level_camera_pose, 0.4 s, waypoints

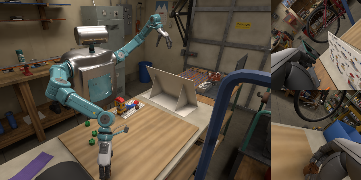R -115 611 440, 0 100 0, -9 0 -100, 24, tips 16 26 124, 24 65 125, 6 65 126. L 221 250 1276, 0 100 0, -73 0 68, 96, tips 15 12 123, 21 -106 124, 4 -106 125. Base. Camera 657, 0 45 89, 100 -1 0
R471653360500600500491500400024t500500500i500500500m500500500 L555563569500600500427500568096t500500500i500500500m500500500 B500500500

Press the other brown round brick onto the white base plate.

R473647374501600500517500401010t501521494i498491497m500488495
